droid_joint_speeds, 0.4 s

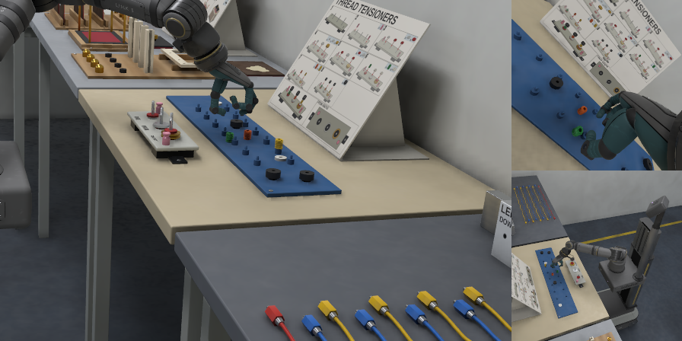R joints 126 -52 91 102 82 56 -54, 553 -43 59, 0 0 -100, 100 -4 0, 15, tips 14 20 91, 14 59 91, 6 37 62. Torso joints 439. Base. Camera 35 -1536 470, 34 89 -31, 94 -33 8

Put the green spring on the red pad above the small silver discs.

[0.02, -0.01, 0.02, -0.01, 0.00, 0.00, 0.01, 0.81, 0.000, 0.000, 0.000, 0.000, 0.000, 0.000, 0.000, 0.000, 0.000, 0.000, 0.000, 0.000, 0.000]
